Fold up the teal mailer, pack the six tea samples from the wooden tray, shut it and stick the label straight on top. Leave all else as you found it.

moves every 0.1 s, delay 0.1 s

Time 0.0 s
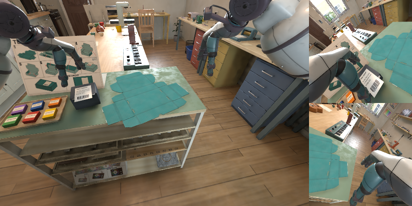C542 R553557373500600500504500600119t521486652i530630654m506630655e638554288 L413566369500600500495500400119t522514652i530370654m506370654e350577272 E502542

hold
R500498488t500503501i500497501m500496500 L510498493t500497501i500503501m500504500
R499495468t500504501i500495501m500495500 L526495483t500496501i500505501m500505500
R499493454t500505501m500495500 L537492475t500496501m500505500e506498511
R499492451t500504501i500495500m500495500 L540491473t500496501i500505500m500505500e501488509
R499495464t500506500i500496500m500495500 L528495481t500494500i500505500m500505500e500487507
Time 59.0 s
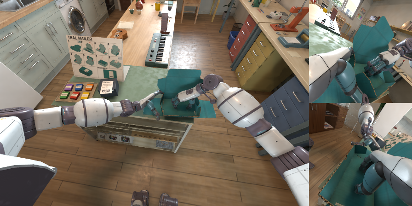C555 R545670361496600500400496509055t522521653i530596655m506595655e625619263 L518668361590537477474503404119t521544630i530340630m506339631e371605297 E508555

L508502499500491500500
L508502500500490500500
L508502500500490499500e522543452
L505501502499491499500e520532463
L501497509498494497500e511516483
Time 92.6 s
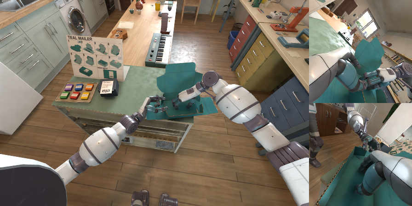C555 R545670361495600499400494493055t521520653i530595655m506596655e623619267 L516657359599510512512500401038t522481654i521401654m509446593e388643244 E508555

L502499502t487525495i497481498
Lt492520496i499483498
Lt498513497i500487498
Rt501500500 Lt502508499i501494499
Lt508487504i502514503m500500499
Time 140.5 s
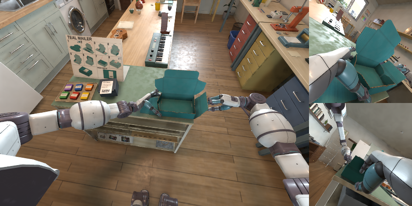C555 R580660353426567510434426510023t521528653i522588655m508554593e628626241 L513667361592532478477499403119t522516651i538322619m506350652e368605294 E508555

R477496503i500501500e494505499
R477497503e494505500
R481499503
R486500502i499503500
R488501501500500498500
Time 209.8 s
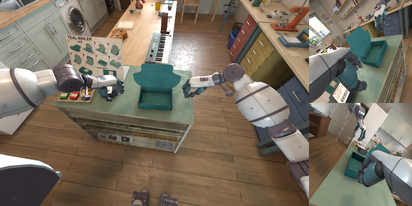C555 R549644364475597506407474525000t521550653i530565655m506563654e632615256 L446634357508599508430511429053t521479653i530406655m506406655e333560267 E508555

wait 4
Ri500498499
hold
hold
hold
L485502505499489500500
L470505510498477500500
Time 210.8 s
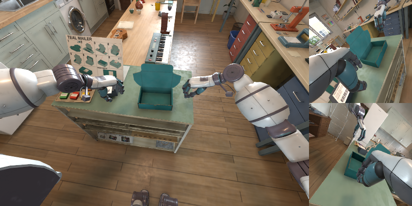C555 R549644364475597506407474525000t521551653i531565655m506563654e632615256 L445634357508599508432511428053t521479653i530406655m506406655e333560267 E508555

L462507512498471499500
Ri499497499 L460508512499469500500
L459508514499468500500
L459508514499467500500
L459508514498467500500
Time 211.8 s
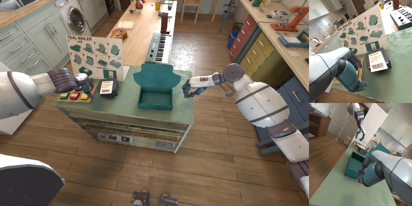C555 R549644364475597506407474525000t521551653i530565655m506563654e632615256 L402642372502600506541504409053t521479653i530406655m506406655e332559263 E508555

Rt500502499 L458508515498467501500
L458508515498467501500e510520516
L458508514498467501500
L458508514498467501500
L457512514498468500500
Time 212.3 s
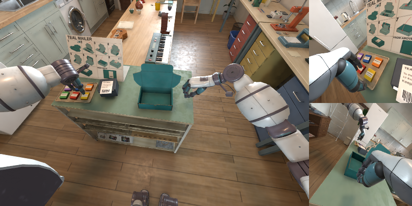C555 R549644364475597506407474525000t521550653i530565655m506563654e632615256 L379646379501600503586501449053t521479653i530406655m506406655e336569269 E508555

L456516515498470500500
L460521514498477501500
L467525511499487501500
L481517506500494501500
hold
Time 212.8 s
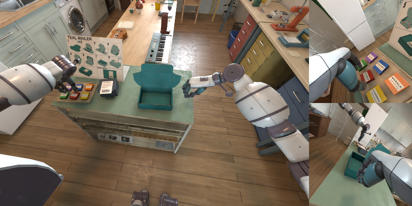C555 R549644364475597506407474525000t521550653i530565655m506563654e632615256 L359657386501600500599499487053t521479653i530406655m506406655e343580276 E508555

L500499500
hold
L500504500
L500516502500499501500
L500528504500498500500e509513507
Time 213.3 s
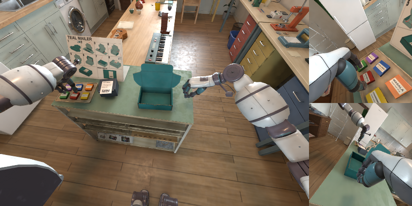C555 R549644364475597506407474525000t521550653i530565655m506563654e632615256 L358658387500600500599500488053t521479653i530406655m506406655e343581277 E508555

L501530503e509513507
L500522502e506510504
L501513500500500501500e503506502
L500504499e501502501
hold
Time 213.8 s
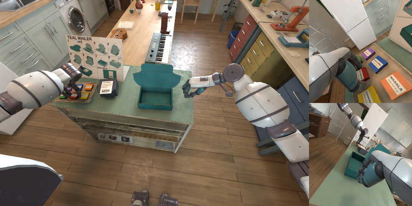C555 R549644364475597506407474525000t521550653i530565655m506563654e632615256 L359669388499600500599501490053t521479653i530406655m506406654e347587279 E508555

hold
Lt500498500i500502500m500501500
L500502500500500499500t500495500i500505500m500505500
Lt500491500i500509500m500508500
Lt500495500i500505500m500506500
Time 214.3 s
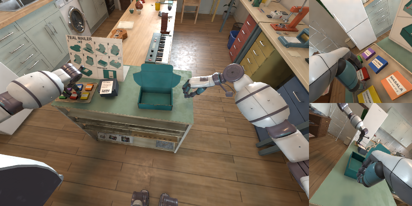C555 R549644364475597506407474525000t521550653i530565655m506563654e632615256 L358669388499600500599501490047t522476653i530409655m506408654e347587279 E508555

Lt500501500i500502500m500499500
Lt500495499i500503499m500500499
Lt501489498i500506498m500502499
Lt501485497i500508498m500504499
L500499499
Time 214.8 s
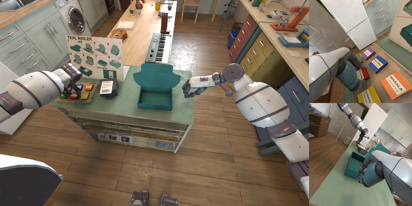C555 R549644364475597506407474525000t521550653i530565655m506563654e632615256 L359669388499600500599501490042t522474653i530412654m506411654e347587279 E508555

L500483500i500509499
L500464500
L502448500m500505499
L508446499500502499500i500509498
L522456497499507500500e493482499
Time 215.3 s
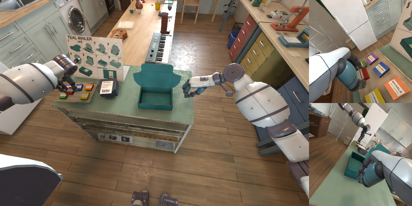C555 R549644364475597506407474525000t521550653i530565655m506563654e633615256 L359653387500600501599500489041t522473653i530412655m506411654e344582278 E508555

L537471495499512500500e496489501
L551487493499515500500e500498502
L559497492499518499500
L562499492500519499500
L563501491500519499500
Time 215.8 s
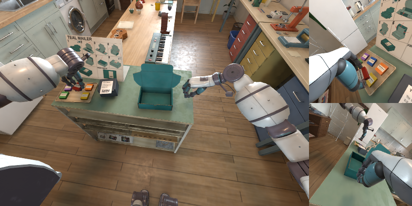C555 R549644364475597506407474525000t521550653i530565655m506563654e632615256 L383642384500600500593501464041t522473653i530412655m506411654e343578278 E508555

L562501491499519500500
L562500491499519500500e511512512
L562500492500519499500e512511513
L562500492500519499500e514514513
L562501491499519499500e517516515
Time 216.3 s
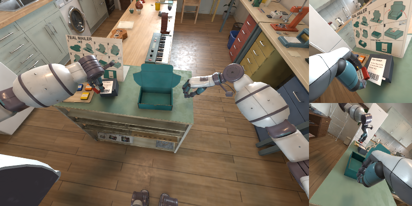C555 R549644364475597506407474525000t521550653i530565655m506563654e632615256 L417642379499600501575501434041t522473653i530412655m506411654e349585284 E508555

L562501491499519499500e518516516
L562501492500519499500e520517517
L561502493500519499500e523517518
L562504495500519499500e525517520
L562504498500519499500e528516521
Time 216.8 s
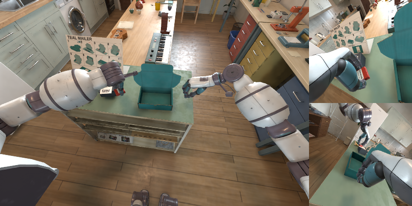C555 R549644364475597506407474525000t521550653i530565655m506563654e632615256 L451642374499600500546500411041t522473653i530412655m506411654e360594293 E508555

L562506499500519499500e530516521
L561506501500519499500e532515521
L561509502500519499500e533514521
L561508502500519499500e533512520
L557509502500517499500e532510518
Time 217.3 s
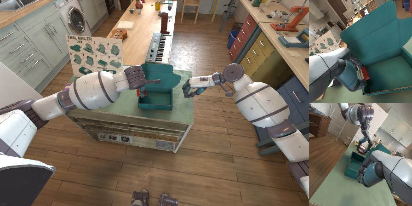C555 R549644364475597506407474525000t521550653i530565655m506563654e632615256 L484646374499600500512500401041t522473653i530412655m506411654e377602305 E508555

L549512502500515499500
L532524502500510499500
L515534502500505499500
L504540501e502512491
L499538501e500511490
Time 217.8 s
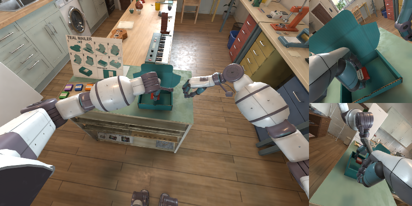C555 R549644364475597506407474525000t521550653i530565655m506563654e632615256 L503658374499600499492499400041t522473653i530412655m506411654e391609311 E508555

L498531501501500499500e499509491
L499522500
L499511501
hold
hold
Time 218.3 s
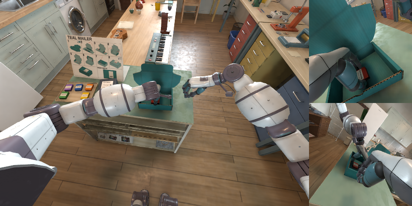C555 R549644364475597506407474525000t521550653i530565655m506563654e632615256 L503669375500600500492500400041t522473653i530412654m506411654e391613307 E508555

hold
Lt501490499i500506499m500503500
Lt500497500i500502500m500501500
Lt500501500i500499500m500499500
hold
Li500499500m500499500
Lt500501500i500499500m500499500
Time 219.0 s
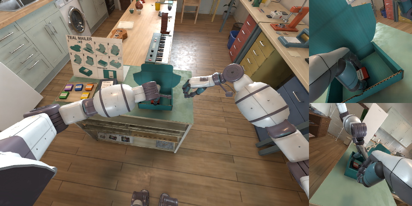C555 R549644364475597506407474525000t521550653i530565655m506563654e632615256 L503670375500600500492500400045t521475653i530411655m506410654e391613307 E508555

Rt501503499i500497499 Lt500503500i500497500m500497500
Li500496500m500497500
hold
Li500498500
L500497500m500499500
L500483499
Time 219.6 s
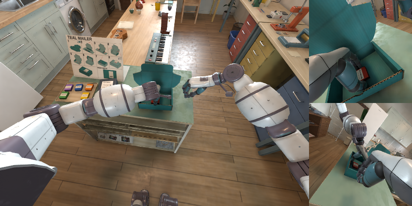C555 R549644364475597506407474525000t521550653i530565655m506563654e632615256 L503670375500600500492500400051t521478653i530407655m506407654e391613307 E508555

L500466499
L498455499500501500500e494484511
L494455499500503500500e489480510
L479467499500507500500e474477500
L463480500499512500500e458473488
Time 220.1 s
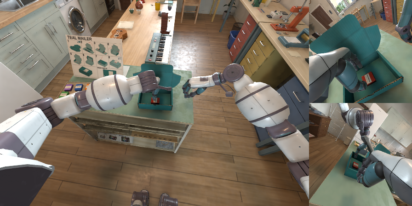C555 R549644364474596506407474525000t521550653i530565655m506563654e632615256 L501650374500600501488501401052t521478653i530406655m506406654e388607310 E508555

L450491500499517500500e445467477
L443493500500520500500
L439495500500521499500
Rt501502500 L439496500499521499500
L440495501499521499500
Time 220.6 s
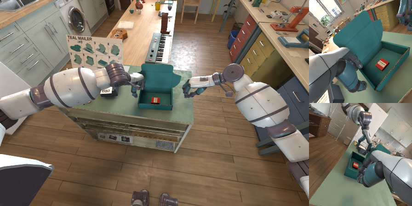C555 R549644364475596506407474525000t521550653i530565655m506563654e633615256 L473646374499600501456500410052t521478653i530406655m506406654e361589299 E508555

Rt501502499i500498499 L440496502499521499500
L440498504499521499500
L441498506500520499500
L442499508500519500500
L444500508499519500500
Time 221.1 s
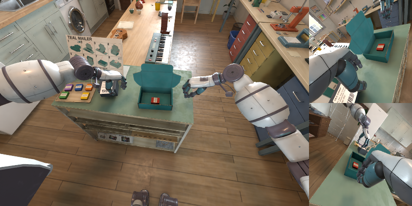C555 R549644364475596506407474525000t521550652i530565654m506563654e632615256 L441645376500600501425500434052t521478653i530406655m506406654e342569283 E508555

L443501508499519500500
L441501509499520500500
L440501509499521500500e498494498
L439502509499521500500
L439501509500520500500
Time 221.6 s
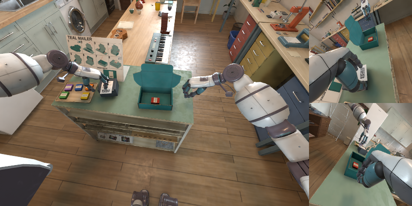C555 R549644364475597506407474525000t521550652i530565654m506563654e632615256 L410645381500600500406500467052t521478653i530406655m506406654e338563277 E508555

L441502508499520501500
L445507507499519501500
L451515507499516501500
L462527505499511502500
L476534503e509512513
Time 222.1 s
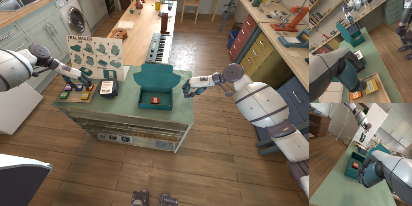C555 R549644364475597506407474525000t521550652i530565654m506563654e632615256 L382649385501600501400501499052t521478653i530406655m506406654e341566282 E508555

Ri500497500 L488527501
L496512501
L499501500500500501500
hold
hold
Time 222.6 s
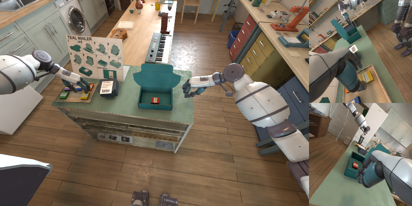C555 R549644364475597506407474525000t521550652i530564655m506563654e632615256 L377657386500600500400500502052t521478653i530406655m506406654e343570285 E508555

hold
L500516500500502500500
L501530500
L501532500
L499522501
